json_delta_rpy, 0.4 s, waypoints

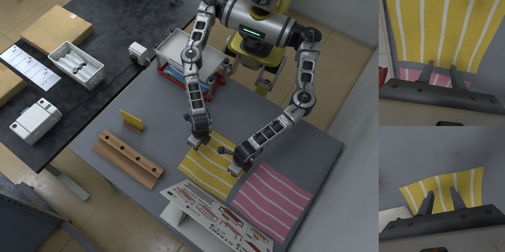R 576 1 56, 0 -1 -100, -99 16 0, 39. L 602 194 54, 0 0 -100, -99 16 0, 41. Base. Camera 1036 213 1236, -39 -22 -89, -48 88 -1

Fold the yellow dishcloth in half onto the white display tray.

{"right": {"position": {"x": 0.8, "y": 0.0, "z": -43.2}, "rotation": {"roll": 0.5, "pitch": -0.4, "yaw": 0.0}}, "left": {"position": {"x": -0.7, "y": 0.8, "z": -41.5}, "rotation": {"roll": 0.0, "pitch": -0.1, "yaw": 0.0}}}
